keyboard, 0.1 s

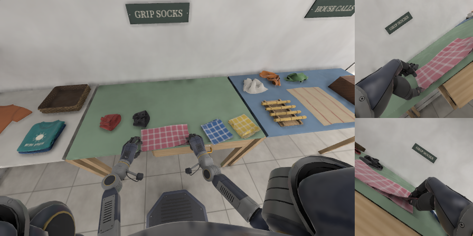R 69 663 349, -28 67 69, -21 -74 64, 0, tips 16 42 125, 23 52 126, 4 49 126, -13 49 121, -28 51 109. L -222 658 293, 12 81 58, -8 59 -80, 42, tips 15 -23 125, 21 -69 125, 4 -91 125, -12 -91 122, -27 -93 108. Base. Camera 1491, 0 79 61, 100 0 0

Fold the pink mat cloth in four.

R> r2 w1 z19 thumb -1 -8 1 index 0 5 1 middle 0 5 0 ring 0 -4 -2 little 0 4 -1 L> f1 s1 x1
